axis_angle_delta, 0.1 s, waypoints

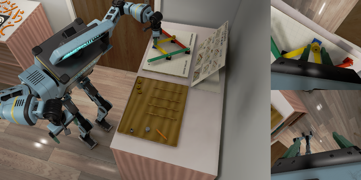R 394 -338 236, 0 0 -100, 0 -100 0, 110. L 264 597 73, 0 0 -100, -64 77 0, 35. Base. Camera 994 -493 1239, -39 45 -80, 78 62 -4

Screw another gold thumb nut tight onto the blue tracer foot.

right position: 0.0 0.0 0.0
left position: 0.0 0.0 0.0; rotation: 0.00 0.00 1.00 48.7
base: 0.0 0.0 0.0
